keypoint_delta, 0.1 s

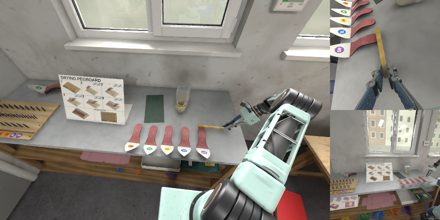R 388 721 483, -66 75 -5, 11 17 98, 13. Base. Head 6 49. Camera 757, 0 75 66, 100 0 0

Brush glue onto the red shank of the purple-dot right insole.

R497488461502506527501498519 B500500500 E499500
